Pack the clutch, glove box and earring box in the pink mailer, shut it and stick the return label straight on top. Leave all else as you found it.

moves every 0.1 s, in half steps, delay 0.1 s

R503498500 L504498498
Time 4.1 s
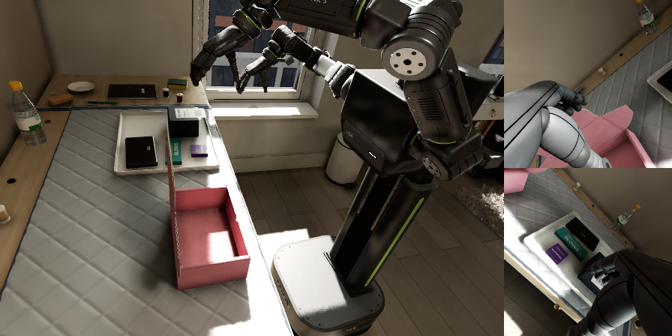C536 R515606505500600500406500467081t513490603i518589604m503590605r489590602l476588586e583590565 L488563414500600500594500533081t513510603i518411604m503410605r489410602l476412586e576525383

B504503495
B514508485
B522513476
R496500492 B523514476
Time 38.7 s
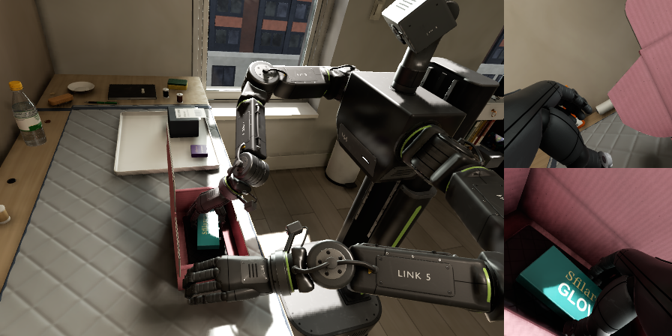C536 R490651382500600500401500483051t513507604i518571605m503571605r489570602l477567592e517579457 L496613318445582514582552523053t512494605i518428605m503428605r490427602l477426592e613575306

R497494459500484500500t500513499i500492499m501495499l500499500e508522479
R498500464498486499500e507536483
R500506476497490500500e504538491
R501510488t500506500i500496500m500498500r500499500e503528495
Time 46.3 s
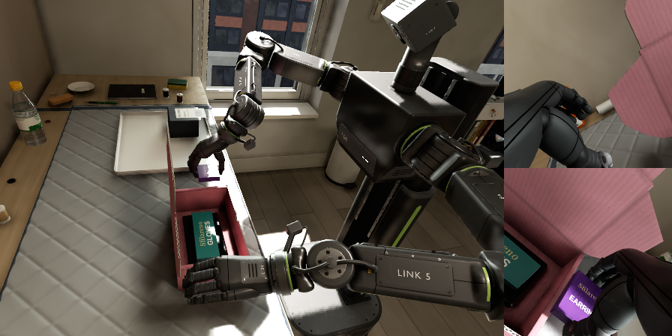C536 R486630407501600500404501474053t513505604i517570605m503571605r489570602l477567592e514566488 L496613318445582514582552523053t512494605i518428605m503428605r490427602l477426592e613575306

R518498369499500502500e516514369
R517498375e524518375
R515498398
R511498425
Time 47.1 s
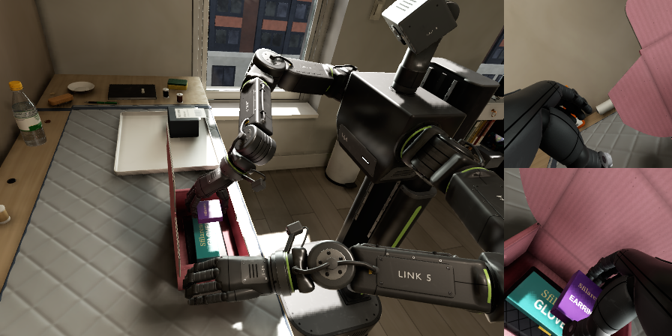C536 R491629373500600501403501474053t513505604i517570605m503571605r489570602l477567592e519569455 L496613318445582514582552523053t512494605i518428605m503428605r490427602l477426592e613575306

hold
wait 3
R499498504
hold
hold
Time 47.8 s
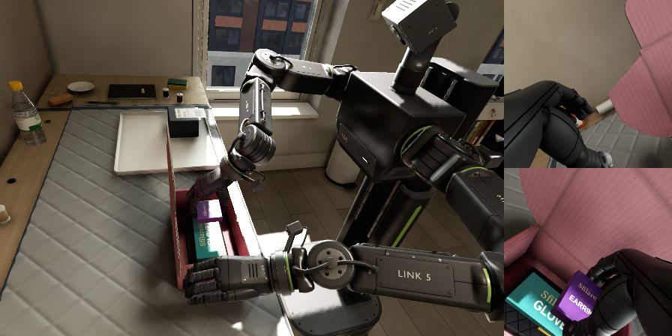C536 R491629374500600500404500474053t513505604i517570605m503571605r489570602l477567592e519569455 L496613318445582514582552523053t512494605i518428605m503428605r490427602l477426592e613575306

hold
R500518503
R499538502
R496560502e496552492
R494566501e496560495
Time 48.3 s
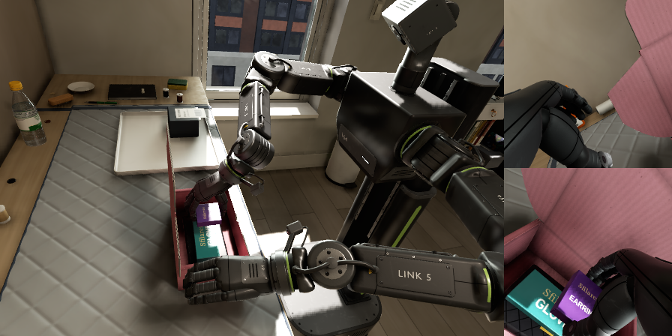C536 R490632374500600500404500474053t513505604i517570605m503571605r489570602l477567592e519571455 L496612318445582514582552523053t512494605i518428605m503428605r490427602l477426592e613575306

R496560502e497562498
R499548502e500554500
R500536503e501542496
R500526503t499510500i501494500r500498500
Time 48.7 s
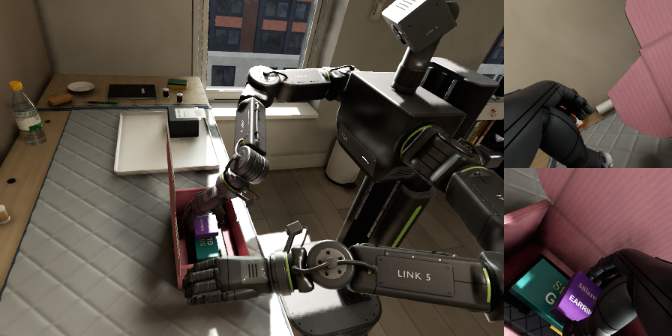C536 R489644373500600500404500474053t513505604i517570605m503571605r489570602l477567592e518581454 L496613318445582514582552523053t512494605i518428605m503428605r490427602l477426592e613575306

R500516503t500503500i500498500m500499500r500499500
R503510502t500499500i500501500m500501500r500501500l500501500
Rt500499500m500502500r500502500l500502500
Rt500499500i500502500m500502500r500502500l500503500
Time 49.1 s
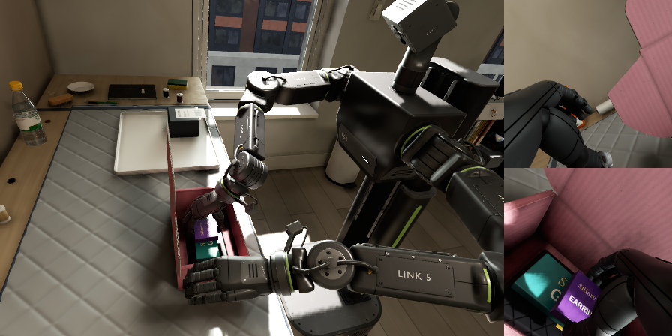C536 R489647373500600500404500474056t513503604i518571605m503571605r489571602l477567592e518585454 L496613318445582514582552523053t512494605i518428605m503428605r490427602l477426592e613575306

Rt500498500i500503500m500503500r500503500l500503500
Rt500495500i500507500m500506500r500507500l500506500
Rt500494500i500508500m500508500r500509500l500510498
R500498503t500497500
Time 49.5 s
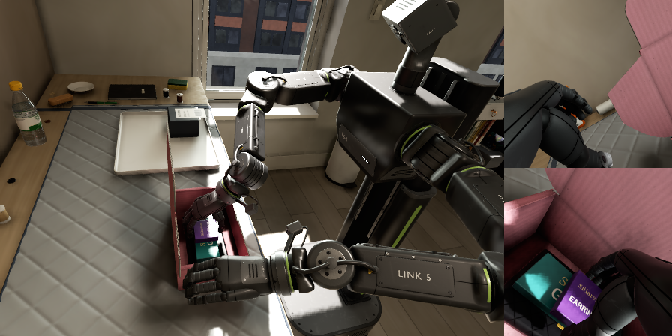C536 R489647373500600500404500474062t513500604i518575606m503575605r489575602l477572592e518585454 L496613318445582514582552523053t512494605i518428605m503428605r490427602l477426592e613575306

Rl500506498
R500492503
R503472502
R507446505
